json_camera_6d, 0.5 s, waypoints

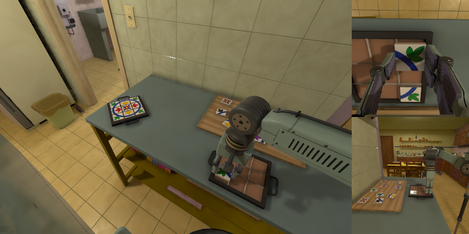R 164 175 508, 0 73 68, -86 -34 37, 47. Base. Head 34 43. Camera 528, 0 -73 -68
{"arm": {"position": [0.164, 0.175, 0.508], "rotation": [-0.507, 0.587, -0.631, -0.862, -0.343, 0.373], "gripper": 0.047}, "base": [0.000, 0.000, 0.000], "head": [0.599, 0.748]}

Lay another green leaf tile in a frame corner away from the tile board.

{"arm": {"position": [0.164, 0.189, 0.522], "rotation": [-0.511, 0.585, -0.630, -0.860, -0.346, 0.376], "gripper": 0.037}, "base": [0.000, 0.000, 0.000], "head": [0.599, 0.748]}
